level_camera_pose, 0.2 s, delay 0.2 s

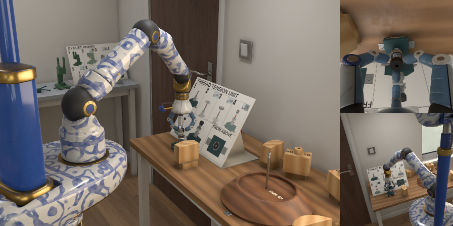R 49 633 1613, 0 100 0, 11 0 99, 34, tips 0 -25 133, 21 12 132, -22 12 133. Base. Camera 719, 0 32 95, 100 0 0
R512658653500600500511500599034t500500500i500500500m500500500 B500500500

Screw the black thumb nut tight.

R512658653500600500430500571034i500499500
